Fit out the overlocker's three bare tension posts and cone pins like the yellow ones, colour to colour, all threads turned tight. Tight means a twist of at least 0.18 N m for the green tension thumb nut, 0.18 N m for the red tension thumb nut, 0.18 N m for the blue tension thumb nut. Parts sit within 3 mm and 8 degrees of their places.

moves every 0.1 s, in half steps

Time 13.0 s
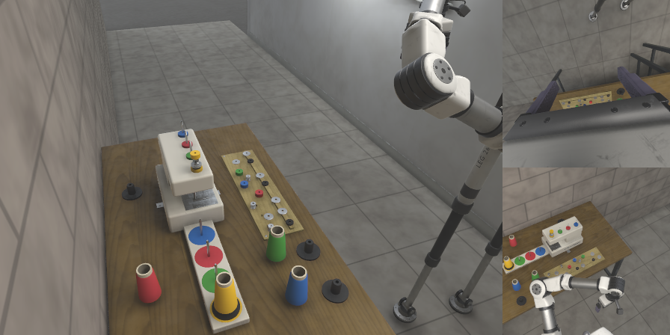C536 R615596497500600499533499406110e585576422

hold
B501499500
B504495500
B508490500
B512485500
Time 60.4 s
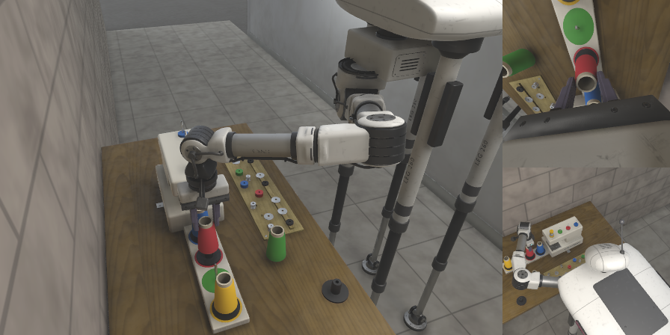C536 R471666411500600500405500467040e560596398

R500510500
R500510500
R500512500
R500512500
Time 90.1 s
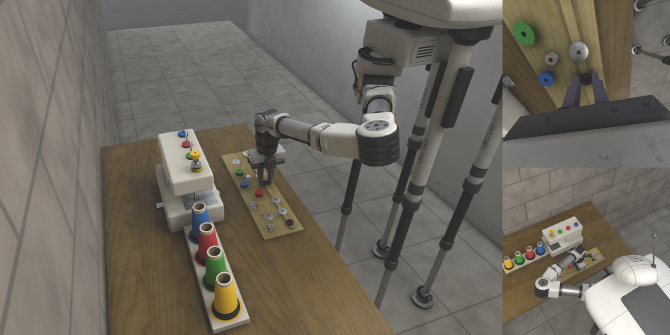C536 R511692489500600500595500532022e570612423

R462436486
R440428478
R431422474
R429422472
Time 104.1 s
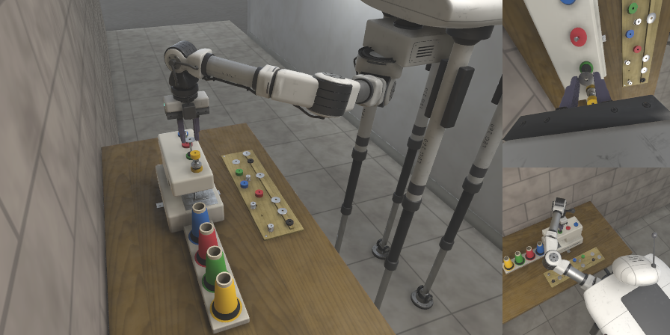C536 R457638467500600500595500532027e542591440

R500504500
R500508500
R500510500
R500512500
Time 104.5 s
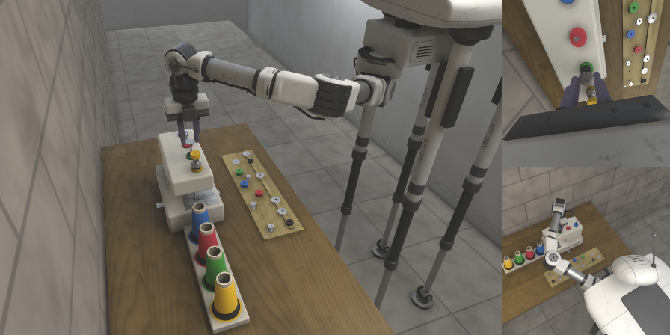C536 R457640467500600500595500532027e542592440

R500512500
R500510500
R500510500
R500510500
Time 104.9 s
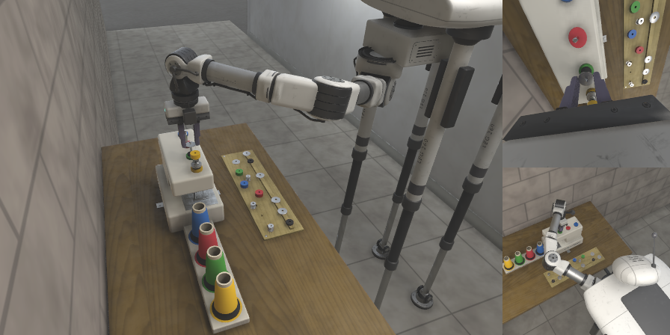C536 R457642467500600500595500532027e542593440

R500510500
R500512500
R500512500
R500512500
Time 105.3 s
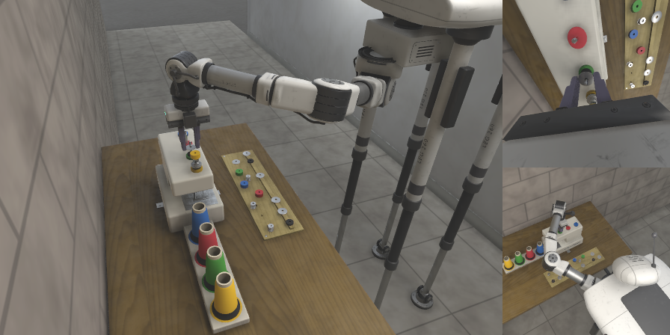C536 R457645467500600500595500532027e542594439

R500510500
R500510500
R500510500
R500510500
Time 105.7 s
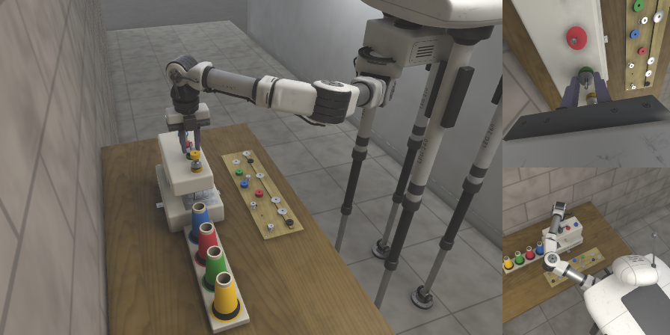C536 R457647467500600500595500532027e542595439

R500510500
R500510500
R500508500
hold
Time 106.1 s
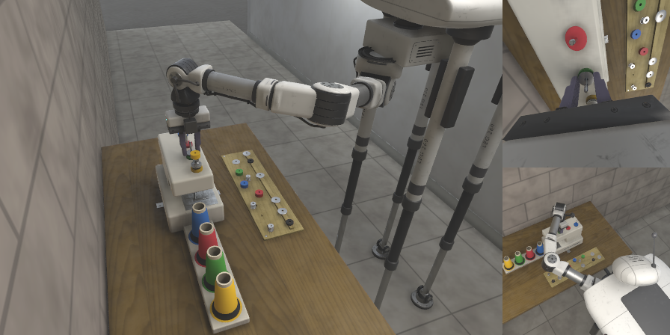C536 R457649467500600500595500532027e542596439

R500502500
hold
hold
R500502500500500500510
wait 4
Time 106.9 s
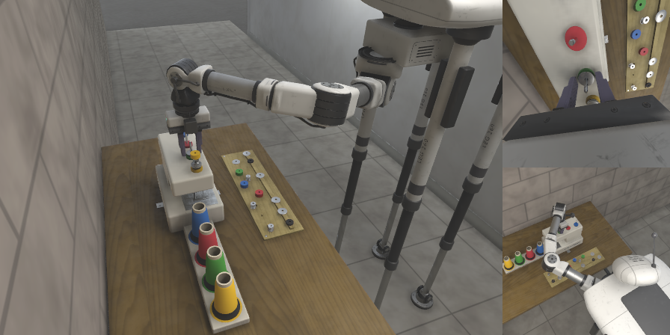C536 R457649467500600500595500532037e542597439

hold
hold
hold
R500478500
R502454502
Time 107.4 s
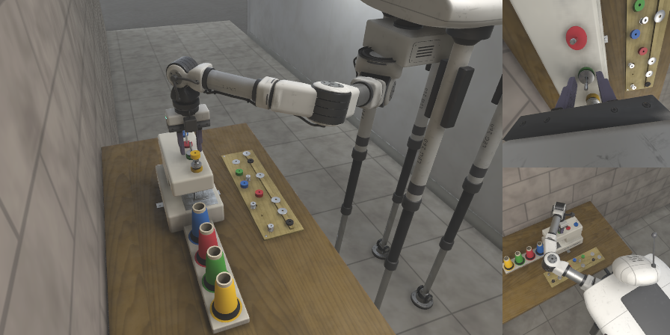C536 R457646467500600500595500532037e542596439

R512440508
R526442517
R548472533
R567508545
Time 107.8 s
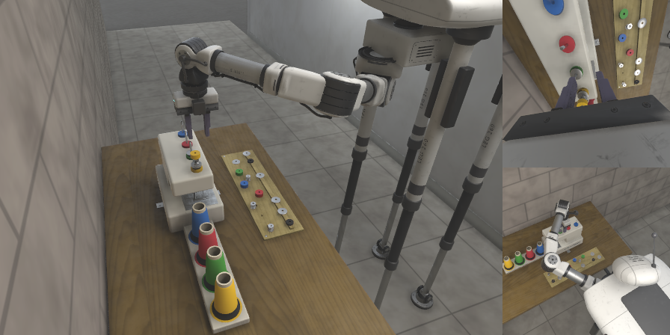C536 R464638473500600500595500532037e546590438

R573540546
R568560543
R564572542
R560576540
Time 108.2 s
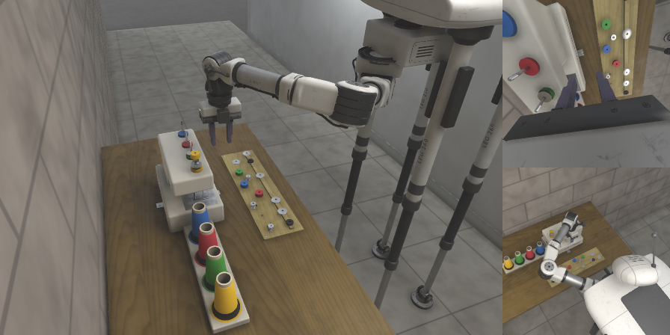C536 R479651482499600500595500532037e554593433

R559578538
R559578536
R559576538
R559576538
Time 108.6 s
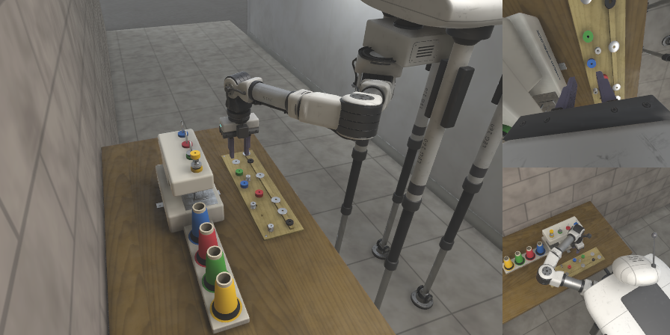C536 R492667490500600500595500532037e558599429

R559578538
R557576537
R552568534
R545558529
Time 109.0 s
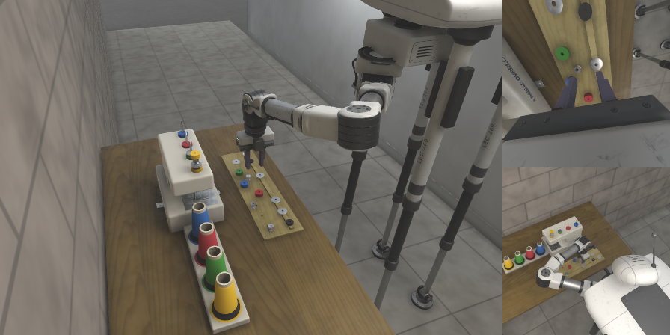C536 R504683498500600500595500532037e558605428

R533542522
R519526514
R509512506
hold
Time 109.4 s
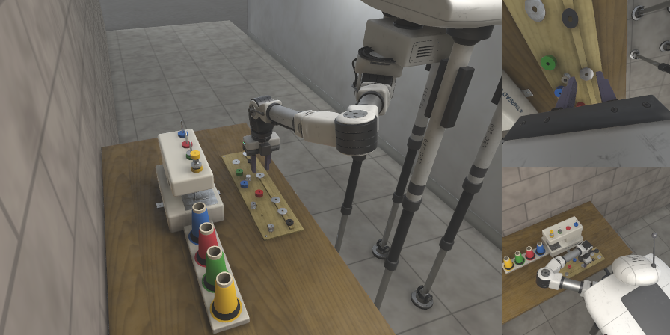C536 R508688500500600500595500532037e558609428

hold
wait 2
R500514500
R500528500
R500530500
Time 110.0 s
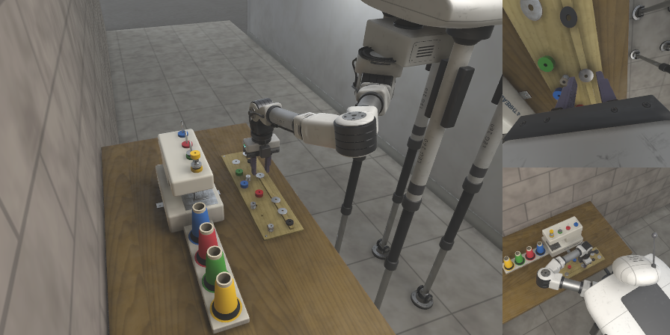C536 R508691500500600500595500532037e557610428

R500522500
R500510500
hold
hold
R500500500500500500463
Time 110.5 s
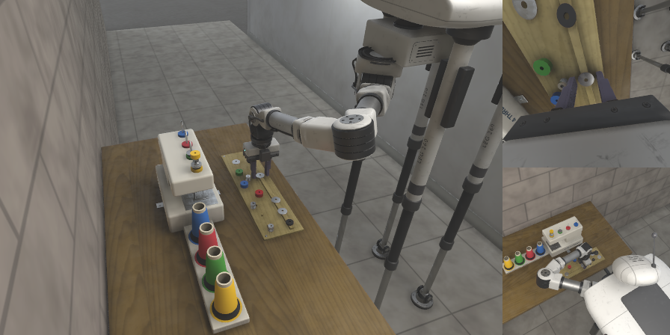C536 R508694500500600500595500532037e557612428

hold
hold
hold
hold
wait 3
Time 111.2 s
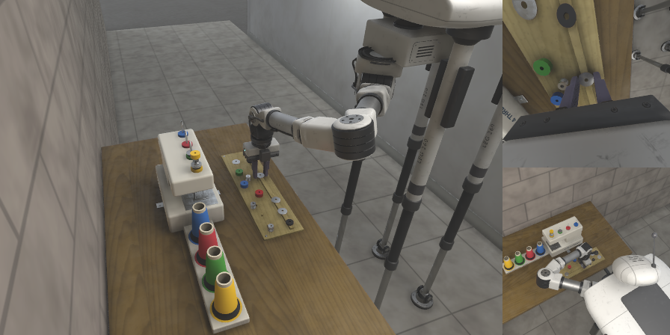C536 R508694500500600500595500532027e557612428

R493478495
R483452489e508480498
R464434477e506472501
R445424465e503466503
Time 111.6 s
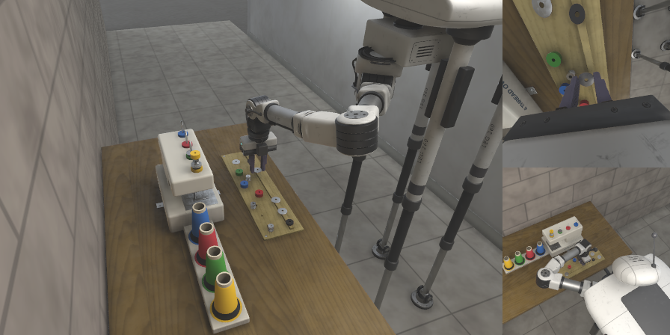C536 R504685498500600500595500532027e558608428

R436420458e499464506
R436420458e494466509
R434420459498500500500e488470511
R434420459e484468514
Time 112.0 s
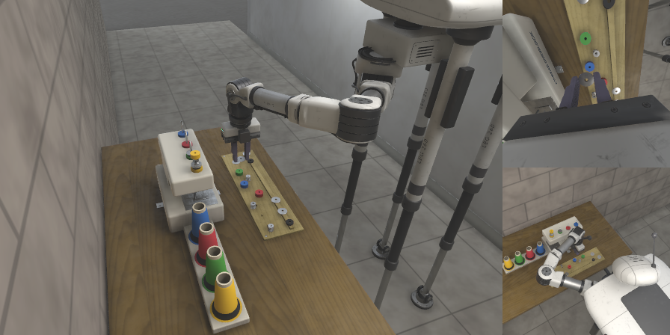C536 R490668488500600500595500532027e557600429

R434420459
R435420457
R435420457
R436422458
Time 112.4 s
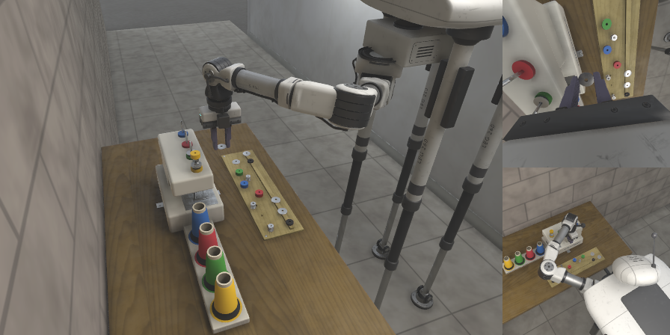C536 R476650479500600500595500532027e553594433

R441430464
R448440468
R460458474
R467478478
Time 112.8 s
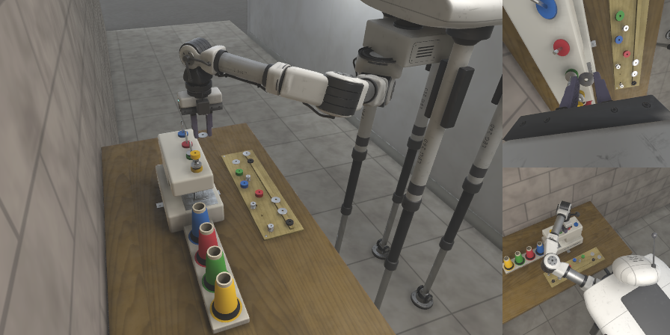C536 R464637472500600500595500532027e547589438

R464492477
R460500476
R472510482
R488516490
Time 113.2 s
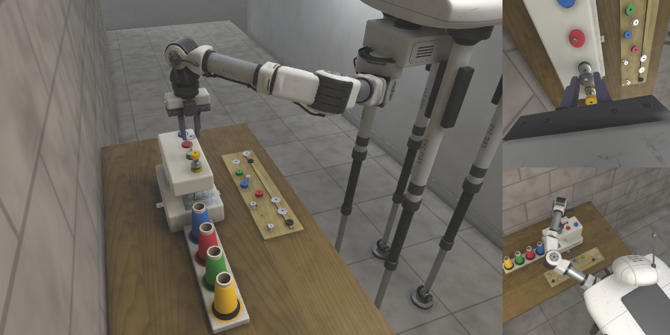C536 R457637468500600500595500532027e542590441

R495512497
hold
hold
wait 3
R500502500
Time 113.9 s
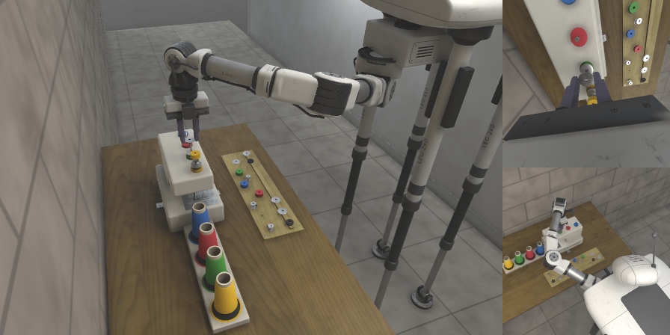C536 R457638467500600500595500532027e542591441

R502504500
R502508500
R500510500
R500512500
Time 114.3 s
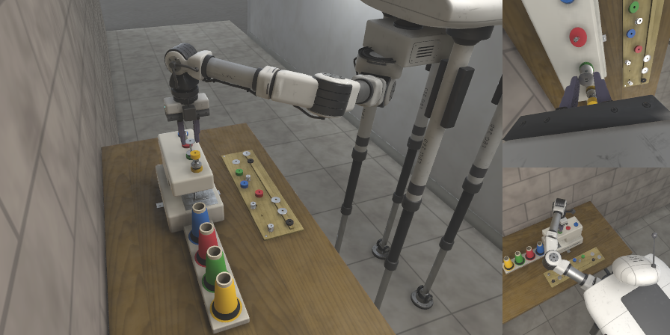C536 R457640467500600500595500532027e542592440

R500512500
R500510500
R500510500
R500510500
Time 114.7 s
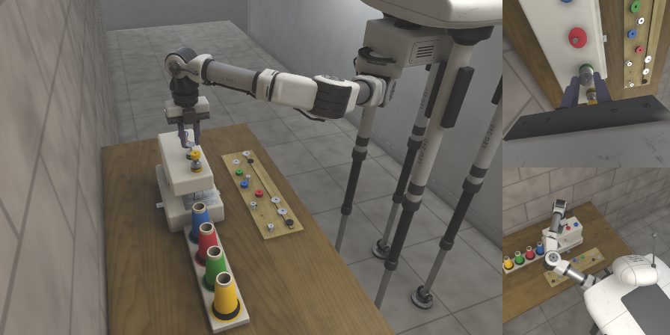C536 R457642468500600500595500532027e542593440

R500512500
R500512500
R500510500
R500510500
